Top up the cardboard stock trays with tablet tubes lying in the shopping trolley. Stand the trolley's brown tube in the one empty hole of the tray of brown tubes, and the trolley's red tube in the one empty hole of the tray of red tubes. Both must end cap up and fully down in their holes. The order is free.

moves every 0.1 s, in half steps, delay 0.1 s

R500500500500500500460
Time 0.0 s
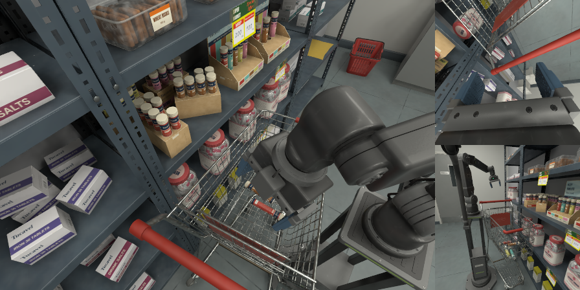C551 R514588291472596505553520418094

R502510511501494502460
R507526529503484503460
R510544547505476503500
R513560563508470503460
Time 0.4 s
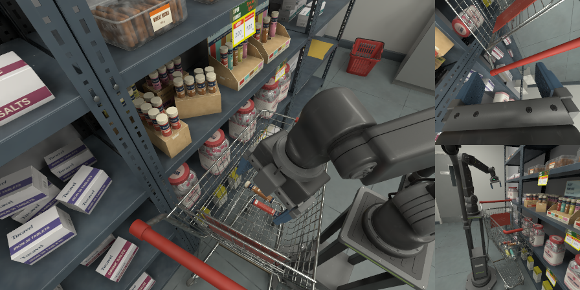C551 R515592295470595504559522422088

R517568573511468504460
R519572576511468504500
R519576576513468502500
R519578576514468501500
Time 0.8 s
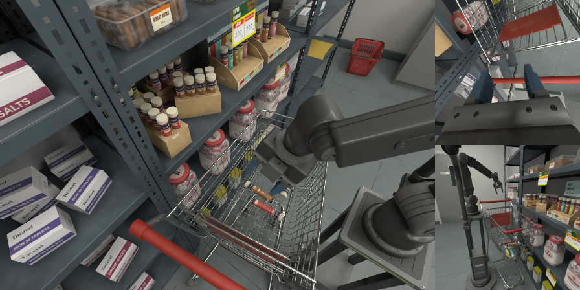C551 R518607311467594504575529440052

R519578576516468497500
R519580576516470494500
R519582574513470491500
R518584572512470489500
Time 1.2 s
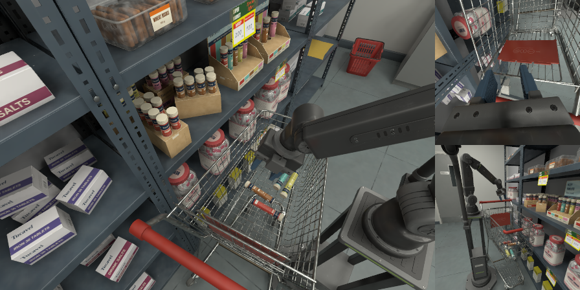C551 R522625328469595506587532463043

R517586571511470488500
R517588568511468485500
R517590565508468485500
R514592562507468483500
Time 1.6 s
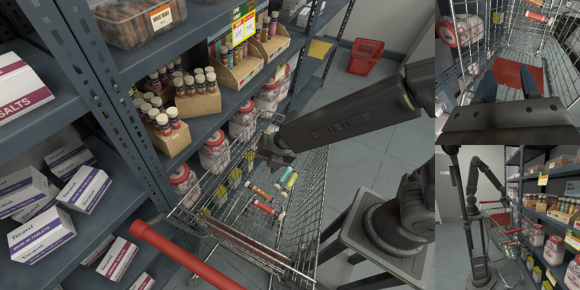C551 R526643343476597507596525487043

R513594560504466483500
R510596557501466483500
R508598554500466484500
R505598549498464486500
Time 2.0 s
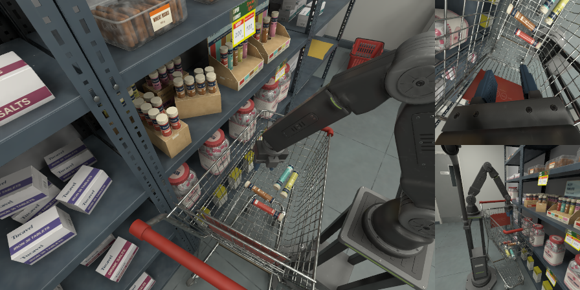C551 R529664356487599504599513512043

R504600544497464487500
R503600540497464487500
R502602536495464488500
R499602533494464490500
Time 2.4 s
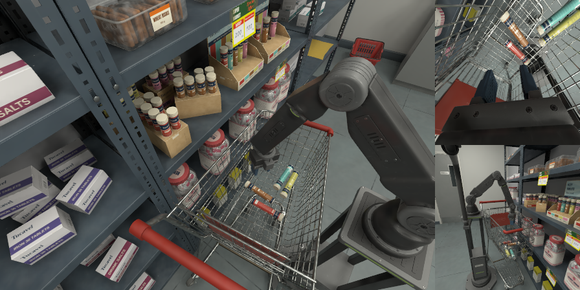C551 R530686365497600499592504538043

R498604528494464490500
R497604524494464490500
R496600520493464492500
R493596517492464494500
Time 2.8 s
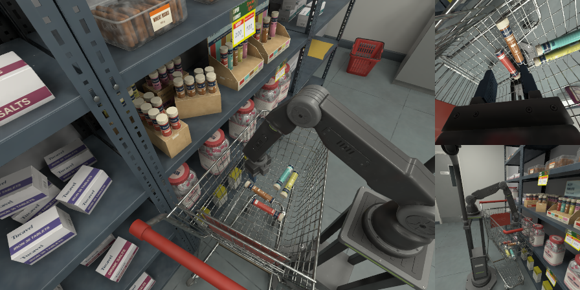C551 R530709371506600493579500562043

R493586514495468494500
R496570511496472495500
R497544505499482498500
R498516501500492500500
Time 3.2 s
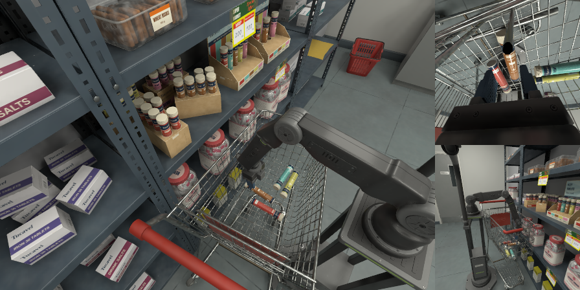C551 R529727374512599491562500578043

hold
hold
R500502500
R500516503
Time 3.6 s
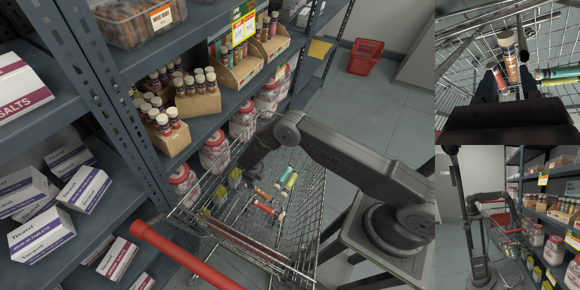C551 R529727374512599491561500579043

R502534506500502500500
R502548509
R501556507
R501552504
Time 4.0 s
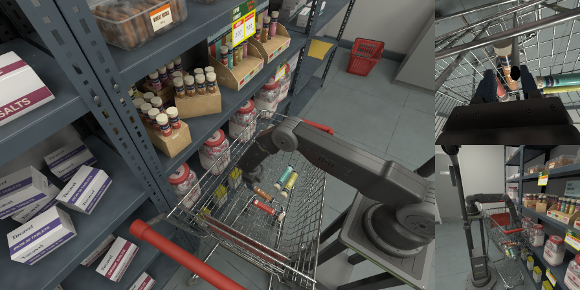C551 R529736375512599491562500579043

R500542503
R498532501
R500524500
R500514500
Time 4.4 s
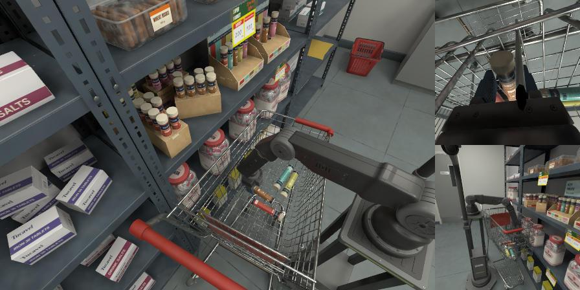C551 R529744376512599491562500579043

hold
hold
R499500498500500500460
R499500498500500500460
R500500500500500500460
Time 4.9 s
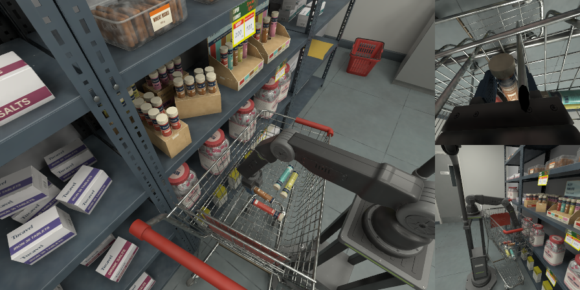C551 R529746375512599491562500579043

hold
R500500500500500500460
hold
hold
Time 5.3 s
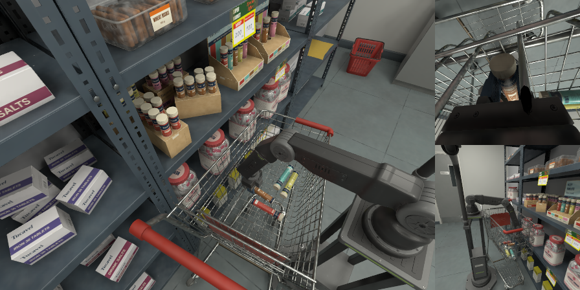C551 R529746375512599491562500579028

hold
R502500499
R512500492
R521500484
R528500478
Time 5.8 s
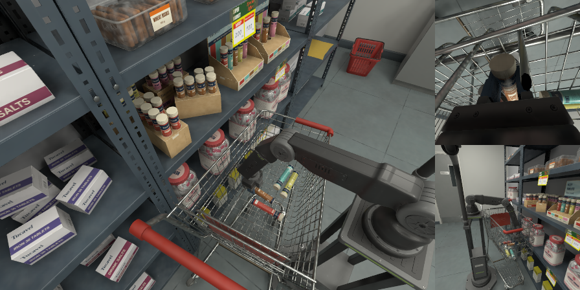C551 R530746375512599491562500579028

R533500474
R533500474
R525500480500500500515
R515500490
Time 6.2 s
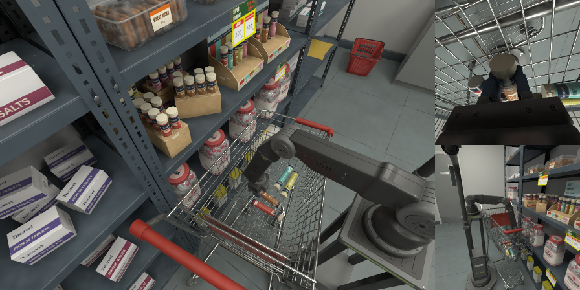C551 R536746369512599491562500579028

hold
hold
hold
hold
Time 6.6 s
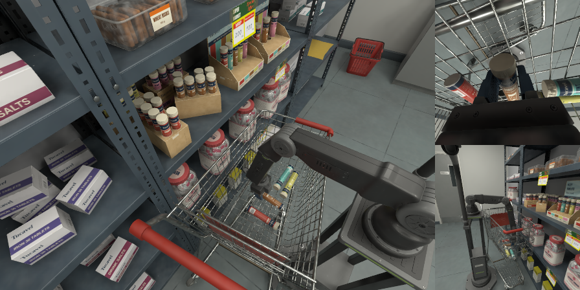C551 R538746368512599491562500579041

hold
R495500504500492500500
R491500508500484500500
R482500513500488500500
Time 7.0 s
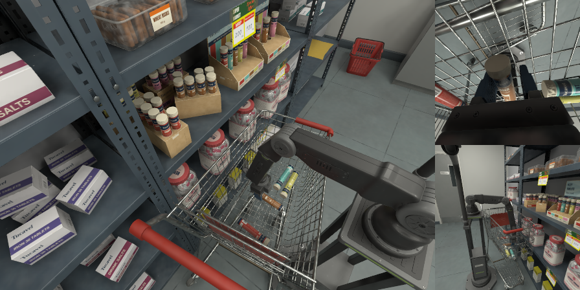C551 R538746368512599491560500580043

R478502517
R476502518500504500500
R478500517500510500500
R481500514500512500500
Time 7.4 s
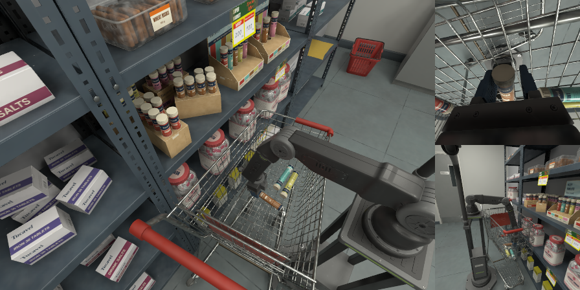C551 R534746372512599492556500583043

R486502512500510500500
R491502508
hold
hold
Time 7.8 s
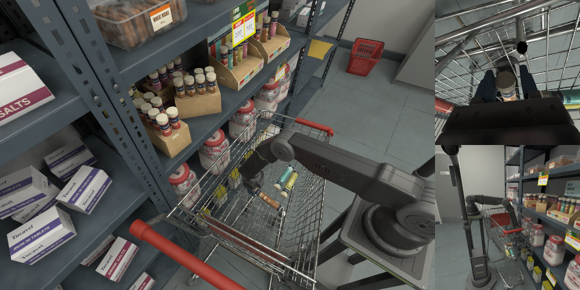C551 R530746374512599491562500579043

hold
hold
hold
hold
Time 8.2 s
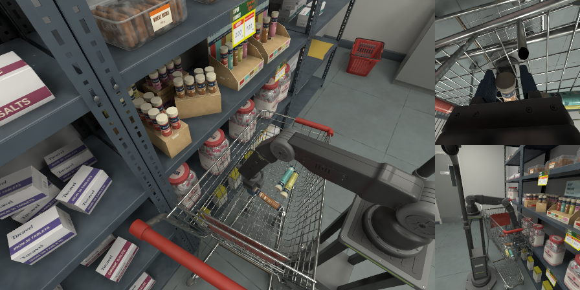C551 R530746374512599491562500579043

hold
R497502500500506503500
R493502498500512503460
R496502498500510500460
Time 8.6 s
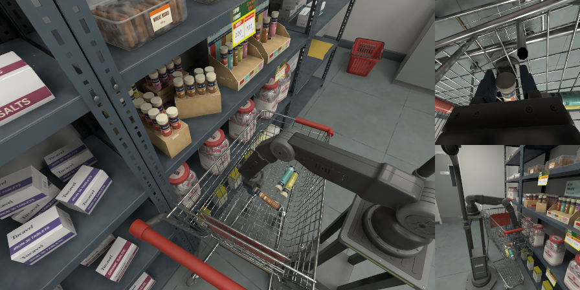C551 R530746374511599491563500578043

R499500498500502500460
R500500500500500500500
hold
R500500500500500500465
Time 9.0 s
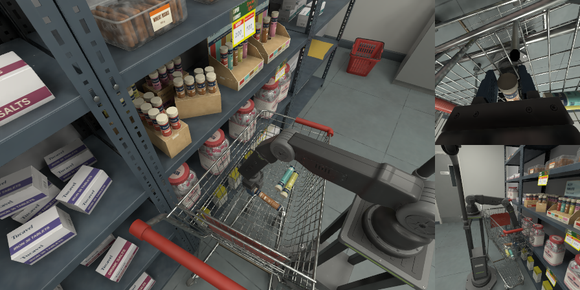C551 R529746374510599490566501575035

hold
hold
R500496500
R502476499
R504452499
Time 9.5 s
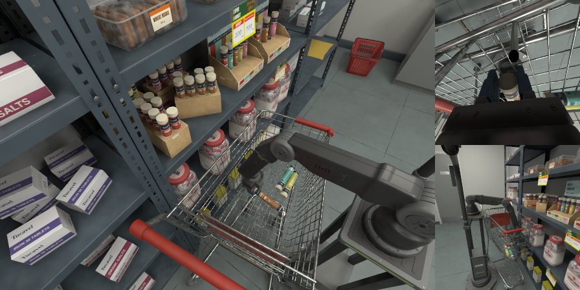C551 R529746374510599490566501575032

R506426498503500500500
R509408498504502499500
R509398498506502500500
R510394496507502502500
